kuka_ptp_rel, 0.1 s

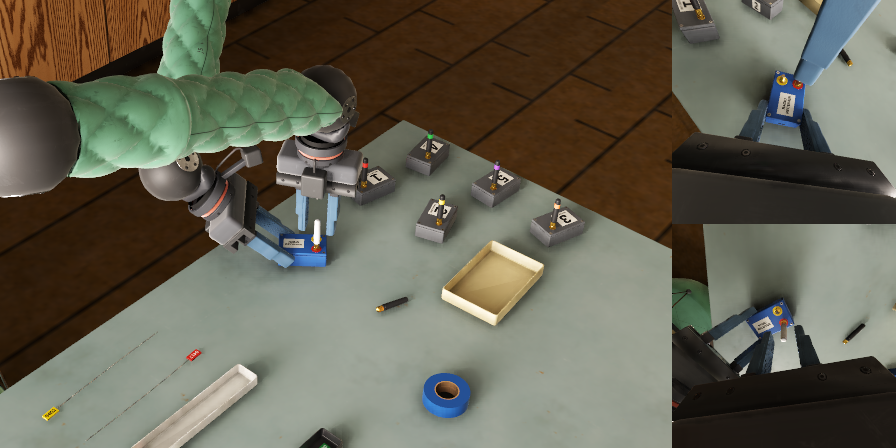R joints 122 32 -129 100 -65 67 158, 800 -147 875, 0 0 -100, 97 -24 0, 30. L joints 105 13 -113 112 45 -79 111, 754 -134 819, 77 -1 -64, -1 -100 0, 44. Torso joints 483. Camera 749 -1383 1879, 5 77 -63, 100 -2 5

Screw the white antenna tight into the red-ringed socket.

R: PTP_REL {A1 0.00, A2 -0.01, A3 0.02, A4 -0.07, A5 0.03, A6 0.05, A7 -0.05}
L: PTP_REL {A1 -0.03, A2 0.02, A3 0.01, A4 -0.05, A5 -0.01, A6 0.03, A7 0.00}
L: GRIP(72.1)
